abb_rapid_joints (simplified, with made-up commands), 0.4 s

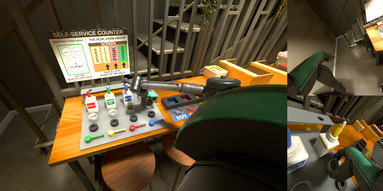R joints 47 67 -59 93 39 -94 111, 452 -486 35, 0 0 -100, 6 -100 0, 36, tips 15 21 124, 24 72 126, 6 73 125, -10 40 65, -21 39 58. L joints 22 117 25 99 117 -93 19, 326 375 537, 0 0 -100, -100 0 0, 96, tips 15 12 123, 21 -106 124, 4 -106 125, -13 -107 122, -28 -104 102. Torso joints 400. Base. Head -45 36. Camera 67 -62 524, 57 -57 -59, -71 -71 1
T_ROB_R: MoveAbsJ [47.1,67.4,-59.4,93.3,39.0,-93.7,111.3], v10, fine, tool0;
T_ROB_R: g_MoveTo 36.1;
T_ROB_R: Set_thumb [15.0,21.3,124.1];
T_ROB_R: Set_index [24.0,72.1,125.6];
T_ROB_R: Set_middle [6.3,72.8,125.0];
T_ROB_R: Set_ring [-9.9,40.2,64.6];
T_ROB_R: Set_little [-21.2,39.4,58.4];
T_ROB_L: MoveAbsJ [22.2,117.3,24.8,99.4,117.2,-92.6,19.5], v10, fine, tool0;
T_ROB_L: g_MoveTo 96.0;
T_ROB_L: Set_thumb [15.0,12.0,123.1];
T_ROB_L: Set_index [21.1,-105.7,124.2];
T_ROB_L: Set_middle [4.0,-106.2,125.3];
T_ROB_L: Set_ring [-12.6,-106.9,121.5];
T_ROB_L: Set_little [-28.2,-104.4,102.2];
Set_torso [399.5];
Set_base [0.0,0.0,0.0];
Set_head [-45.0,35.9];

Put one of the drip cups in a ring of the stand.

T_ROB_R: MoveAbsJ [47.5,71.2,-57.4,96.6,41.5,-96.2,110.9], v80, fine, tool0;
T_ROB_R: g_MoveTo 21.1;
T_ROB_R: Set_thumb [15.9,28.8,122.7];
T_ROB_R: Set_index [22.8,67.2,124.5];
T_ROB_R: Set_middle [6.3,68.5,124.1];
T_ROB_R: Set_ring [-9.9,40.1,60.6];
T_ROB_R: Set_little [-20.4,39.4,54.9];
T_ROB_L: MoveAbsJ [22.3,117.3,24.8,99.4,117.2,-92.7,19.5], v10, fine, tool0;
Set_base [0.0,0.1,0.0];
